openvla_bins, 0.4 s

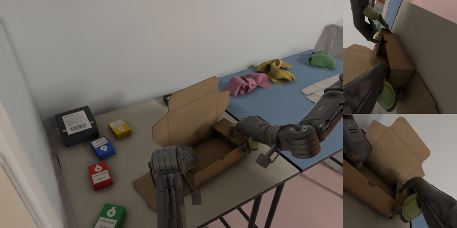R 210 85 817, -14 47 87, -57 -75 32, 34, tips 15 14 124, 15 82 125, 6 43 73, -10 41 65, -21 39 58. L 20 177 802, -31 50 81, -76 38 -53, 0, tips 10 -33 109, 20 -46 105, 7 -46 63, -10 -43 53, -22 -42 50. Base. Camera 616, -3 -81 -59

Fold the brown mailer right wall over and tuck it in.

131 128 129 125 120 109 88 128 127 128 128 129 128 128 128 128 128 128 128 128 128 129 128 128 128 128 128 128 0 128 128 128 128 128 128 128 128 128 128 128 128 128 128 128 128 128 128
